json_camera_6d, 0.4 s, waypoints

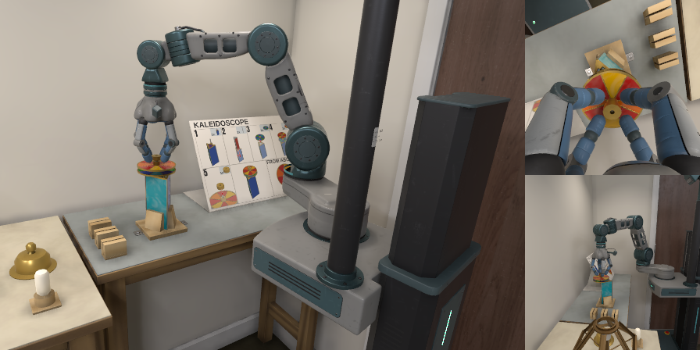R -290 -57 1065, -7 94 32, -88 -21 43, 37, tips 0 -28 158, 28 0 157, 0 28 157, -28 0 157. Base. Camera 518, 7 -95 -32
{"arm": {"position": [-0.290, -0.057, 1.065], "rotation": [-0.476, 0.249, -0.843, -0.876, -0.214, 0.432], "gripper": 0.037, "thumb": [0.000, -0.028, 0.158], "index": [0.028, 0.000, 0.157], "middle": [0.000, 0.028, 0.157], "ring": [-0.028, 0.000, 0.157]}, "base": [0.000, 0.000, 0.000]}

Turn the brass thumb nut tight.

{"arm": {"position": [-0.290, -0.057, 1.066], "rotation": [0.448, 0.316, -0.836, -0.891, 0.085, -0.446], "gripper": 0.036, "thumb": [0.000, -0.028, 0.158], "index": [0.028, 0.000, 0.157], "middle": [0.000, 0.028, 0.157], "ring": [-0.027, 0.000, 0.157]}, "base": [0.000, 0.000, 0.000]}
